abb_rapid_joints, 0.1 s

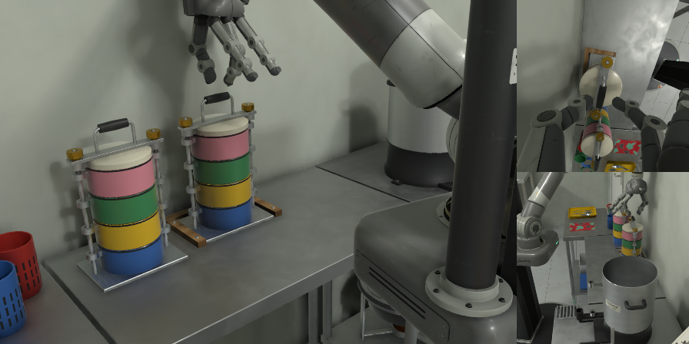R joints -63 42 -74 78 3 111 117, 598 190 324, -4 -2 -100, -94 -35 5, 32, tips 0 -29 176, 30 124 157, 0 27 178, -30 125 157. Torso joints 674. Camera -450 570 559, 85 -37 -38, -41 -91 -4
MoveAbsJ [-62.6,42.0,-73.7,77.8,2.7,110.7,116.5], vmax, fine, tool0;
g_MoveTo 32.3;
Set_thumb [0.0,-29.0,175.9];
Set_index [30.3,124.5,157.2];
Set_middle [0.0,26.6,177.8];
Set_ring [-30.3,124.7,156.9];
Set_torso [674.3];

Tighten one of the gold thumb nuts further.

MoveAbsJ [-58.3,39.0,-69.4,78.7,0.2,107.0,103.6], vmax, fine, tool0;
g_MoveTo 32.2;
Set_thumb [0.0,-29.0,176.0];
Set_index [30.3,125.0,156.7];
Set_middle [0.0,26.7,177.7];
Set_ring [-30.3,124.3,157.4];
